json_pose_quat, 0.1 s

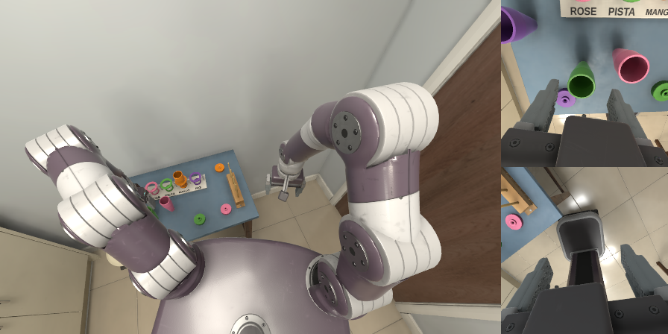R 341 -78 291, 0 0 -100, 0 -100 0, 94. L 296 482 145, 2 2 -100, 18 -98 -2, 68. Base. Camera 13 9 913, 56 5 -83, 9 -100 0
{"right": {"position": [0.341, -0.078, 0.291], "rotation": [0.001, 1.000, 0.000, -0.001], "gripper": 0.094}, "left": {"position": [0.296, 0.482, 0.145], "rotation": [0.009, -0.996, -0.092, -0.012], "gripper": 0.068}, "base": [0.000, 0.000, 0.000]}

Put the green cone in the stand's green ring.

{"right": {"position": [0.341, -0.078, 0.290], "rotation": [0.000, 1.000, 0.000, -0.001]}, "left": {"position": [0.288, 0.486, 0.142], "rotation": [0.000, -0.997, -0.078, 0.000]}}
